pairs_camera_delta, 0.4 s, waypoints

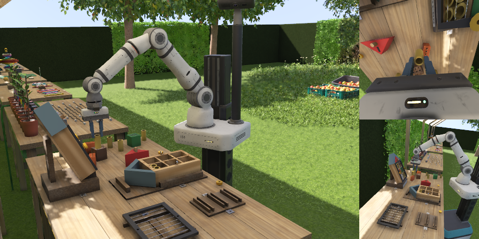R -372 67 1513, 3 97 26, -90 13 -41, 27. Base. Camera 594, -2 -97 -25

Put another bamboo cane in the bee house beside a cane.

position x=+143 y=+11 z=-86 rotation rx=-0.3 ry=-2.8 rz=-0.9 grip=-27 | base forward=+0 left=+0 turn_left=+0.0
